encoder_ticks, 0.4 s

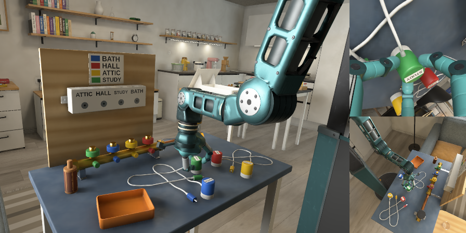R joints 73 9 79 5 -91 60, 130 -387 41, -39 -41 -82, -56 -60 57, 32, tips 0 -21 150, 22 13 151, -22 13 151. Torso joints 813. Base. Camera 388 324 395, -23 -94 -25, -97 22 6
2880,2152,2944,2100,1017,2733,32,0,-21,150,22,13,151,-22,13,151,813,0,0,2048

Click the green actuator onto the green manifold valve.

2877,2149,2963,2099,1001,2732,16,0,10,129,-21,-12,113,21,-11,113,813,0,0,2048
